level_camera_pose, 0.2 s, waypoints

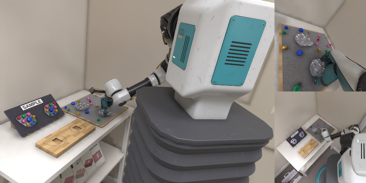R -111 566 1002, 0 100 0, -31 -1 95, 39, tips 15 10 125, 15 85 126, 6 43 69, -10 40 61, -21 39 55. Base. Camera 591, 6 38 92, 99 -15 0
R472642500500600500469499595039t500500500i500500500m500500500r500500500l500500500 B500500500

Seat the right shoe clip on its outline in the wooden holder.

R472641501500600500469499595024t500505500i500496500m500500499r500501499l500501499
